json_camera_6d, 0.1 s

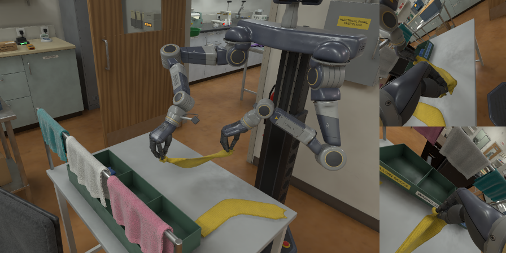R -113 118 1127, -9 90 42, -72 23 -65, 0, tips 13 38 125, 24 47 125, 3 50 127, -13 47 122, -28 49 109. L 167 87 1208, -7 88 46, 97 17 -17, 0, tips 13 -37 126, 17 -50 125, 4 -49 127, -13 -47 122, -28 -49 109. Base. Camera 794, 4 -89 -46
{"right": {"position": [-0.113, 0.118, 1.127], "rotation": [0.688, 0.358, -0.632, -0.721, 0.232, -0.653], "gripper": 0.000, "thumb": [0.013, 0.038, 0.125], "index": [0.024, 0.047, 0.125], "middle": [0.003, 0.050, 0.127], "ring": [-0.013, 0.047, 0.122], "little": [-0.028, 0.049, 0.109]}, "left": {"position": [0.167, 0.087, 1.208], "rotation": [0.224, -0.439, 0.870, 0.972, 0.167, -0.165], "gripper": 0.000, "thumb": [0.013, -0.037, 0.126], "index": [0.017, -0.050, 0.125], "middle": [0.004, -0.049, 0.127], "ring": [-0.013, -0.047, 0.122], "little": [-0.028, -0.049, 0.109]}, "base": [0.000, 0.000, 0.000]}

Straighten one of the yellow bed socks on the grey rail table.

{"right": {"position": [-0.087, 0.131, 1.106], "rotation": [0.688, 0.358, -0.632, -0.720, 0.228, -0.655], "gripper": 0.000, "thumb": [0.018, 0.064, 0.115], "index": [0.020, 0.035, 0.120], "middle": [0.004, 0.041, 0.122], "ring": [-0.013, 0.047, 0.122], "little": [-0.028, 0.048, 0.109]}, "left": {"position": [0.194, 0.101, 1.187], "rotation": [0.225, -0.441, 0.869, 0.973, 0.155, -0.173], "gripper": 0.000, "thumb": [0.017, -0.064, 0.115], "index": [0.019, -0.036, 0.120], "middle": [0.005, -0.040, 0.122], "ring": [-0.013, -0.048, 0.122], "little": [-0.028, -0.049, 0.109]}, "base": [0.000, 0.000, 0.000]}
